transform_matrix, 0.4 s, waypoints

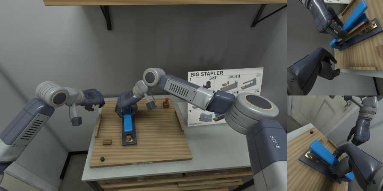R 508 125 139, 13 4 -99, -24 97 1, 28, tips 15 26 124, 24 69 126, 6 69 125, -10 43 56, -22 42 51. L 520 279 153, 32 27 -91, -64 77 0, 11, tips 15 -29 124, 15 -65 125, 6 -44 74, -10 -40 66, -22 -39 60. Base. Camera 118 10 609, 75 7 -66, 10 -100 0
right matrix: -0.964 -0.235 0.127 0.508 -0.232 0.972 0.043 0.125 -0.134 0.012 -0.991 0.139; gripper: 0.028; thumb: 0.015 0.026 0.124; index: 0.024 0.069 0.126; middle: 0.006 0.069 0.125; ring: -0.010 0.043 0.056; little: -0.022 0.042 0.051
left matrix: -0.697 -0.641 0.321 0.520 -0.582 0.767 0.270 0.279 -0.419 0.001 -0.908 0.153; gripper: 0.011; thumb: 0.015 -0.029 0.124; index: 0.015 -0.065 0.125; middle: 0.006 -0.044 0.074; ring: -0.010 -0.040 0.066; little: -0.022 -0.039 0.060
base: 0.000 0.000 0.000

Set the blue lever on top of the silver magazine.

right matrix: -0.963 -0.235 0.128 0.509 -0.232 0.972 0.043 0.125 -0.134 0.012 -0.991 0.127; gripper: 0.014; thumb: 0.017 0.049 0.117; index: 0.022 0.055 0.122; middle: 0.006 0.057 0.121; ring: -0.010 0.042 0.056; little: -0.021 0.041 0.052
left matrix: -0.697 -0.641 0.321 0.520 -0.582 0.767 0.270 0.279 -0.420 0.002 -0.908 0.153; thumb: 0.015 -0.028 0.124; little: -0.021 -0.039 0.060
